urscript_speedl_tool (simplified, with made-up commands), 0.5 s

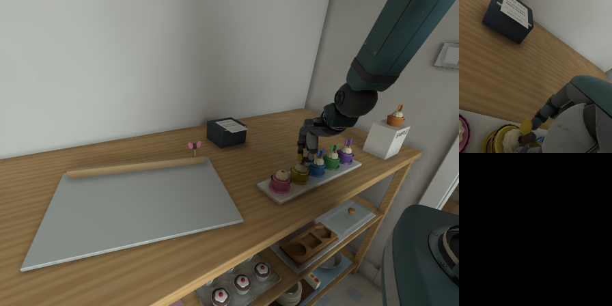R 239 309 580, 0 100 0, -11 0 99, 15, tips 15 26 124, 15 68 125, 7 44 68. Base. Camera 1213, 3 47 88, 100 -7 0

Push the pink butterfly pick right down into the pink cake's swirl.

speedl(in_tool([-0.029, 0.035, -0.014, 0.00, 0.01, 0.08]), a=5)
rq_move(214)
set_thumb([0.000, 0.000, 0.000])
set_index([0.000, 0.000, 0.000])
set_middle([0.000, 0.000, 0.004])
set_base([0.000, 0.000, 0.000])
